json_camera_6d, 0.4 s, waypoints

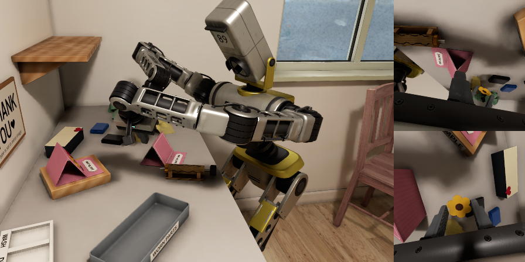R -232 -20 1072, -51 78 35, -86 -50 -14, 45. L -161 25 924, 9 54 84, -96 -16 21, 0. Base. Camera 523, 4 -92 -40
{"right": {"position": [-0.232, -0.020, 1.072], "rotation": [-0.064, 0.371, -0.926, -0.855, -0.499, -0.141], "gripper": 0.045}, "left": {"position": [-0.161, 0.025, 0.924], "rotation": [-0.246, 0.826, -0.508, -0.965, -0.158, 0.210], "gripper": 0.000}, "base": [0.000, 0.000, 0.000]}

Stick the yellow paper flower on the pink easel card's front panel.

{"right": {"position": [-0.146, -0.042, 1.036], "rotation": [-0.098, 0.383, -0.919, -0.722, -0.663, -0.199], "gripper": 0.041}, "left": {"position": [-0.153, 0.011, 0.957], "rotation": [-0.240, 0.827, -0.509, -0.966, -0.153, 0.207], "gripper": 0.000}, "base": [0.000, 0.000, 0.000]}
